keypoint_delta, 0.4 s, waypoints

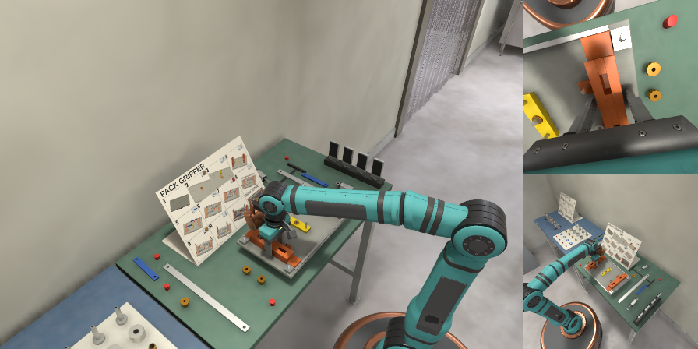R 23 1048 896, 0 100 0, -64 0 -77, 54. Base. Camera 1130, -1 63 77, 100 2 0

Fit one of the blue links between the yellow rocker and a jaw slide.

R499483501501499499501499499 B500500500
